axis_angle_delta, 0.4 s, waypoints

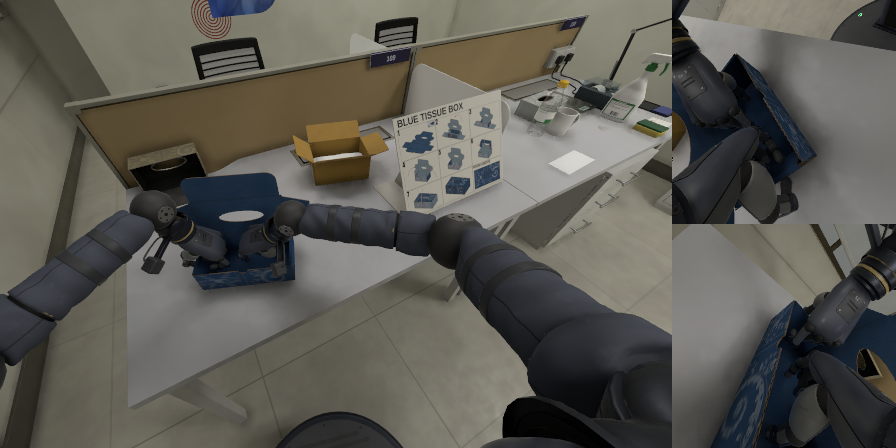R 564 87 16, 21 -4 -98, 24 97 1, 48, tips 11 4 124, 14 90 126, 7 44 73, -10 40 65, -21 39 58. L 560 227 32, 16 41 -90, 2 91 42, 12, tips 17 -28 106, 18 -64 107, 6 -45 63, -10 -42 57, -22 -41 52. Base. Head -12 48. Camera 124 -17 607, 66 -14 -74, -21 -98 0

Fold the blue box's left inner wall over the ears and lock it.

right position: 0.0 -0.4 -1.5; rotation: -0.71 0.70 -0.13 1.2; gripper: 5.2; thumb: 0.4 -0.2 0.0; index: 0.1 0.3 0.0; middle: 0.0 0.0 0.0; ring: 0.0 0.0 0.0; little: 0.1 0.0 -0.1
left position: 0.2 0.0 -0.7; rotation: -0.75 0.61 -0.25 0.1; gripper: 0.0; thumb: 0.0 -0.6 -0.2; index: 0.1 0.5 -0.2; middle: 0.0 0.2 0.7; ring: 0.0 0.2 0.6; little: 0.1 0.1 0.5
base: 0.0 0.0 0.0
head: -0.1 0.0
